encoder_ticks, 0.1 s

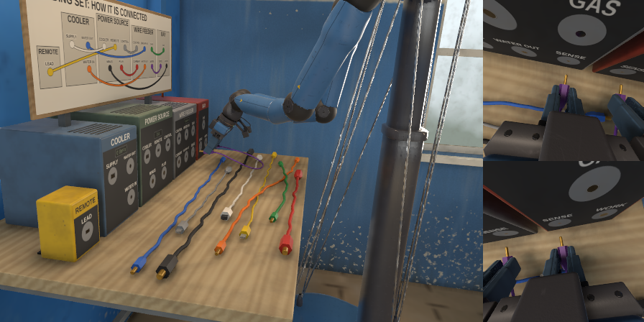R joints 2 2 99 1 -72 -2, 557 -232 71, 49 0 -87, -1 -100 0, 16. L joints -44 25 68 -22 -72 47, 555 -130 70, 50 1 -87, 1 -100 -1, 16. Torso joints 789. Base. Camera 176 1299 427, 17 -95 -26, -98 -18 5
2076,2068,3177,2060,1234,2026,16,1550,2328,2818,1800,1233,2588,16,789,0,0,2048

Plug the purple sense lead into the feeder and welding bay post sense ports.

2074,2080,3152,2058,1249,2029,0,1560,2338,2790,1803,1257,2586,0,789,0,0,2048
